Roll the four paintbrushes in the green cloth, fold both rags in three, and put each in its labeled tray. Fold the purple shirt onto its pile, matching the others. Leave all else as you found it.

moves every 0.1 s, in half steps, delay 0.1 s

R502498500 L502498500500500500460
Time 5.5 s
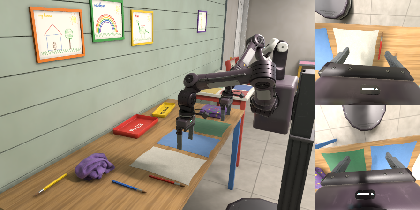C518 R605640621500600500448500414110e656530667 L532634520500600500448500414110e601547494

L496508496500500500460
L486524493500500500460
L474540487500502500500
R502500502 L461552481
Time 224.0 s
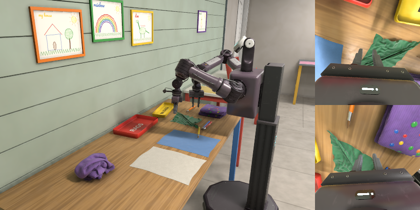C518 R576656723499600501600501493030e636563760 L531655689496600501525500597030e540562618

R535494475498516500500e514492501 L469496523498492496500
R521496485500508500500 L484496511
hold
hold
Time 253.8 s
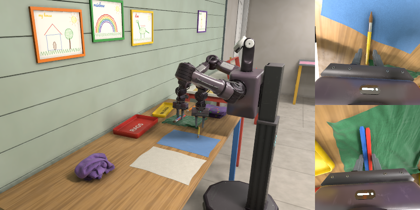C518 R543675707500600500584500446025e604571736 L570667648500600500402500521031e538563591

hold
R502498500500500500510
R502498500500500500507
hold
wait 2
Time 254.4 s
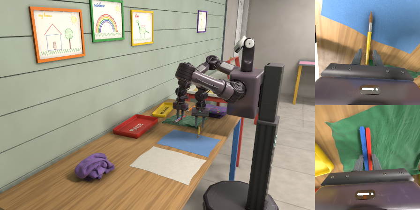C518 R543676707500600500584500446028e604572736 L570667648500600500402500521031e538563591

hold
R502478500
R502454502
R509438514
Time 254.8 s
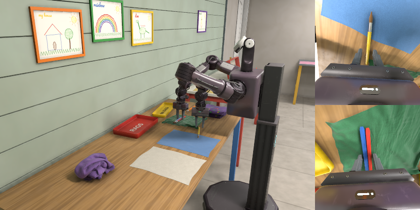C518 R543674707500600500584500446032e605571737 L570667648500600500402500521031e538564591

R515436527500498500500
R524456547e531468519
R532480565
R537492575
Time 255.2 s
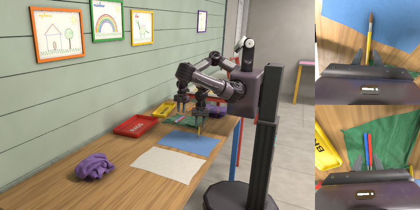C518 R546662713500600500585500447032e611563740 L570667648500600500402500521031e538563591

R539494577
R537494575
R537494573502498500500
R537496573e539512535
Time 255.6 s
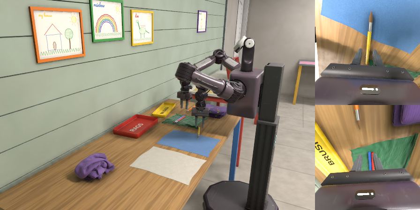C518 R553661730500600500585500447032e621562749 L570667648500600500402500521031e538563591

R537496573
R537496575
R537494575
R537496573e535518527
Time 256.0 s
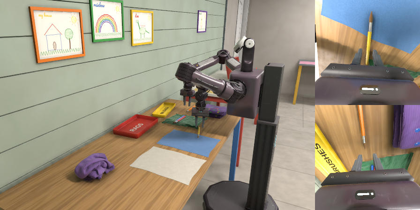C518 R561660746500600500585500448032e631563757 L570667648500600500402500521031e538564591

R537500571
R534514563
R526522551500498500500
R519528533 L502500498
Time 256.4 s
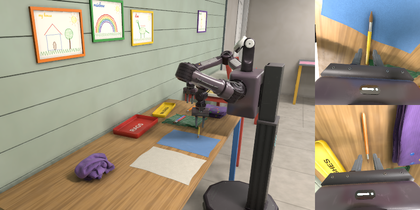C518 R568661762500600500585500448032e639566762 L571667648500600500402500521031e538564591

R513528520e500530512
R508518508e498524508
Re496510502
hold
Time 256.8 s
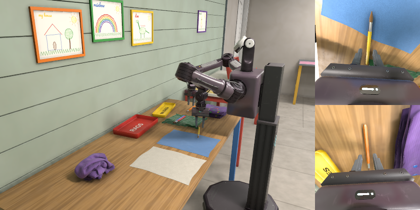C518 R571667768500600500586500449032e641571765 L571667648500600500402500521031e538564591

hold
hold
hold
R500498496
hold
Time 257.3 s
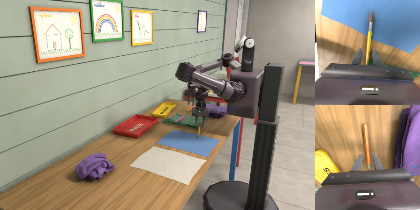C518 R571667768500600500586500449032e641571765 L571667648500600500402500521031e538564591

R500498496
hold
hold
hold
R502512500 L500512498
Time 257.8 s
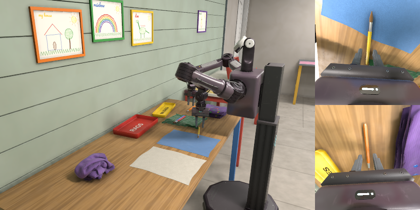C518 R571667767500600500586500449032e641571765 L571667648500600500402500521031e538564591

R504524502 L500524498
R504530504 L498528498500498502500
R504528506 L498526498
R504528504500502500500e494530506 L500528496
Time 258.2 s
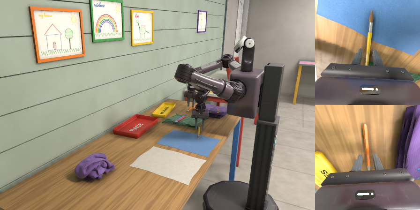C518 R571671768500600500586500449032e640573765 L570671648500600500402500520031e537566593

R504526502e494530506 L500526496502500500500
R504516500 L500514498e494520498
hold
L502500498
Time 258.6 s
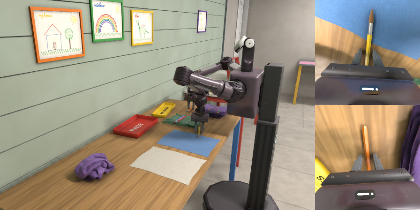C518 R572677769500600500585500448032e640578766 L570676648500600500402500520031e535570594

hold
R502498500500500500494 L502500498500500500494
hold
L500498498
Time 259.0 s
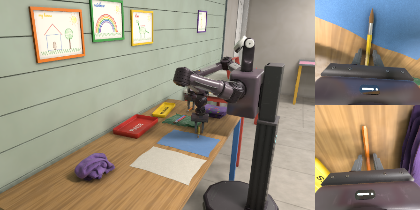C518 R572677769500600500585500448032e640578766 L570677648500600501402499520031e535570594

hold
hold
L502500500500500500494
hold
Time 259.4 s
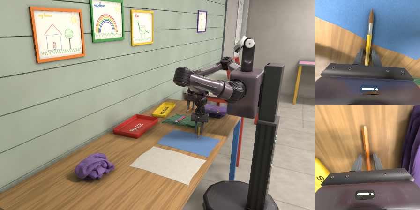C518 R572677769500600500585500448032e640578766 L570676648500600500402500520025e535570594

R500498498500500500494 L502498498500500500494
R500498498500500500494 L500498498
R502498498500500500494 L500500498500500500495
R502500498500500500494
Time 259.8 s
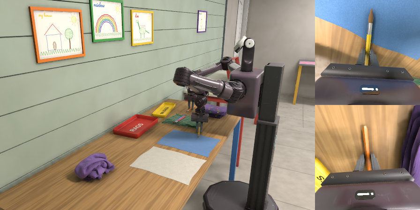C518 R571677769500600500585500448020e640578766 L570676648500600500402500520013e535570594

R502500498500500500494
R502498498502500500495
L502500498500500500496
R500498498500500500500
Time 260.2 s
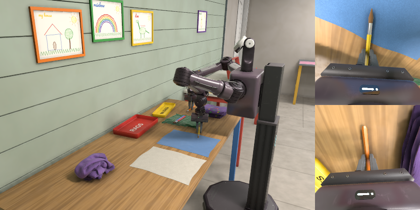C518 R572677769500600500585500448012e640578766 L570676648500600500402500520012e535570594

R500498500500500500496
hold
R502498498
hold
hold
